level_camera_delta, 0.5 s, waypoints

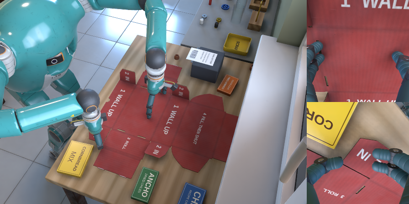R -204 988 635, -3 100 9, -34 -10 94, 44, tips 0 -31 130, 12 29 131, -12 30 131. L 10 983 791, 1 100 0, -38 0 -93, 118, tips 0 68 146, 12 -66 147, -12 -67 147. Base. Camera 1000, 0 78 63, 100 0 0

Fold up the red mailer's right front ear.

R498511500500500500501t500499500i500501500m500500500 L501517503499500501499t500500500i500493498m500508502 B500500500
